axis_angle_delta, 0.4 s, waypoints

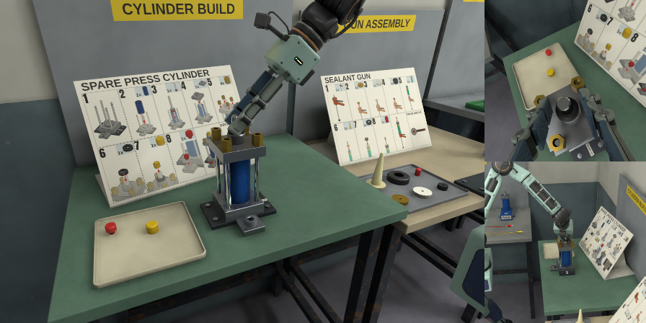R 507 209 213, 20 63 -75, 95 -31 0, 42. Base. Camera -9 458 400, 80 -40 -44, -45 -89 -1

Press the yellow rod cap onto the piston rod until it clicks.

position: -0.3 -0.6 1.6; rotation: -0.01 1.00 -0.04 0.2; gripper: 4.2
base: 0.0 0.0 0.0
